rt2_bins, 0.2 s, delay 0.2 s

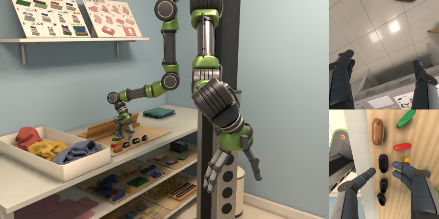R 317 -301 70, 2 -1 -100, 62 -79 2, 37, tips 0 -27 145, 12 26 147, -12 26 147. L 253 740 270, 0 0 -100, -100 0 0, 126, tips 0 75 145, 12 -74 147, -12 -74 147. Base. Camera 662 1355 632, -33 -92 -23, -94 34 -1

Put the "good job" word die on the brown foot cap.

0 128 128 119 128 130 122 212 128 131 128 128 125 128 128 126 128 128 128 128 128 128 128 0 128 128 128 128 128 128 128 128 128 128 128 128
